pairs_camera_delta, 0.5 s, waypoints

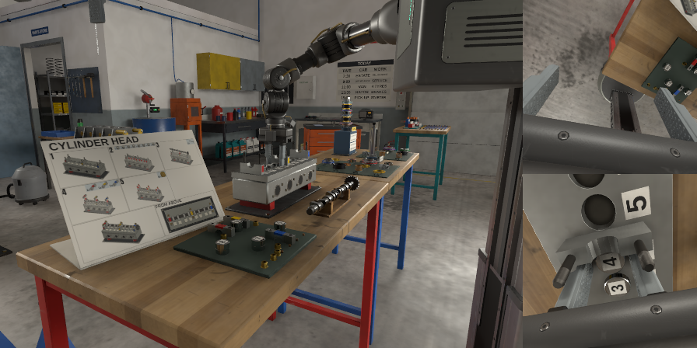R 49 -43 1211, 0 98 21, 85 11 -51, 42. L -261 -225 448, 0 98 21, 28 -20 94, 110. Base. Camera 343, 0 -98 -21

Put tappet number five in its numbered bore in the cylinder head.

R: position x=+0 y=-34 z=-35 rotation rx=+0.0 ry=-0.8 rz=-0.1 | L: position x=+0 y=+0 z=+0 | base forward=+0 left=+0 turn_left=+0.0
